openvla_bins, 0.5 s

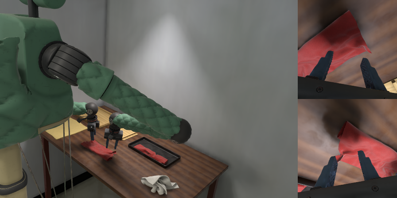R -240 303 1629, -22 86 46, -97 -15 -17, 43. L -379 253 1747, -3 90 43, -1 -43 90, 56. Base. Camera 957, 9 -93 -35

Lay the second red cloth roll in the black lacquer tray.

118 129 122 153 79 112 119 128 134 112 120 177 153 163 128 128 128
